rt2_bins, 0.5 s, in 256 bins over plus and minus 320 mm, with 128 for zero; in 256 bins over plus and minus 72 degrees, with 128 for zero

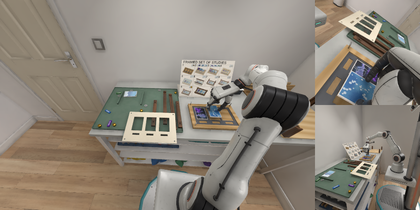R 570 -152 72, -5 1 -100, -9 100 1, 31, tips 21 31 176, 21 102 178, 9 64 89, -15 61 79, -31 60 72. Base. Camera 22 167 609, 70 10 -71, 15 -99 0

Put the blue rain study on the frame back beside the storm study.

0 128 128 125 128 128 128 226 128 128 128 128 128 128 128 128 128 128 128 128 128 128 128 128 128 128
